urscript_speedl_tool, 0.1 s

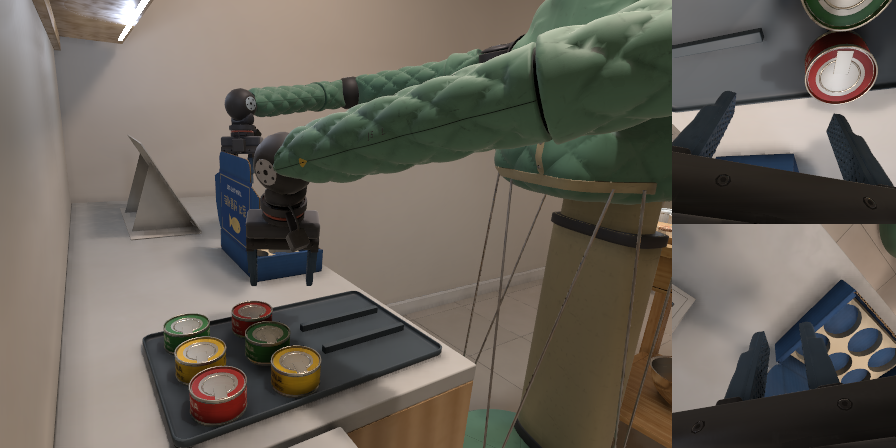R -254 182 1160, 6 99 -10, 100 -7 -6, 28. L -78 264 643, -4 95 30, -99 0 -13, 82. Base. Camera 1204, 1 25 97, 100 -5 0

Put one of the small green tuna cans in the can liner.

speedl(in_tool([0.000, 0.000, 0.000, 0.00, 0.00, 0.00]), a=5) # right
rq_move(190) # right
speedl(in_tool([0.218, 0.008, -0.053, 0.42, -0.21, 1.13]), a=5) # left
rq_move(66) # left
set_base([0.000, 0.000, 0.00])
